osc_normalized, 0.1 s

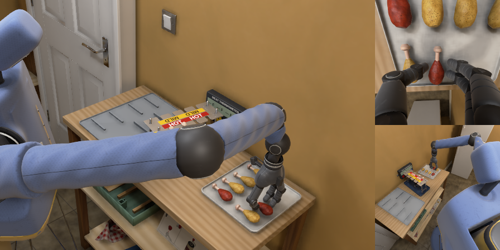R 877 -44 29, -1 1 -100, 83 55 0, 41, tips 0 -32 177, 15 31 178, -15 31 178. Base. Camera 501 -1097 1103, 8 81 -58, 100 -5 6

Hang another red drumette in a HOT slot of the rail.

[0.000, -0.002, -0.004, 0.000, 0.000, 0.000, 0.44, 0.000, -0.007, 0.005, 0.000, 0.000, 0.000, 0.000, 0.000, 0.000, 0.000, 0.000, 0.000]
